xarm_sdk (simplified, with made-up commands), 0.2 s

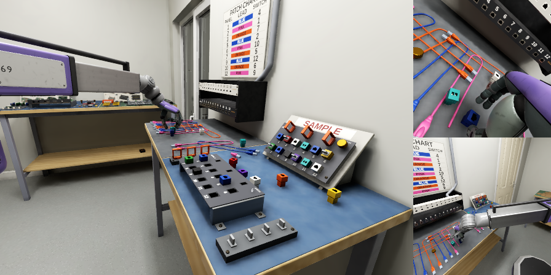R 516 683 52, 0 1 -100, 100 8 0, 37, tips 15 22 122, 24 73 123, 6 74 123, -8 31 79, -18 32 71. Base. Camera 456 -275 285, 23 93 -29, 97 -24 2
arm.set_servo_cartesian([516.2, 682.9, 52.3, -179.9, -0.3, 94.4])
arm.set_gripper_position(336)
arm.move_thumb(15.1, 21.6, 121.9)
arm.move_index(23.8, 73.2, 122.9)
arm.move_middle(6.2, 73.5, 122.5)
arm.move_ring(-8.3, 31.4, 78.6)
arm.move_little(-18.0, 32.0, 70.5)
base.move(0.0, 0.0, 0.0)

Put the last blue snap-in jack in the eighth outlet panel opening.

arm.set_servo_cartesian([517.6, 683.0, 43.2, -179.9, -0.3, 93.9])
arm.set_gripper_position(260)
arm.move_thumb(15.1, 26.6, 122.0)
arm.move_index(23.8, 68.2, 123.0)
arm.move_middle(6.2, 69.5, 122.6)
arm.move_ring(-8.3, 31.3, 78.1)
arm.move_little(-17.4, 32.1, 70.9)
base.move(0.0, 0.1, 0.0)
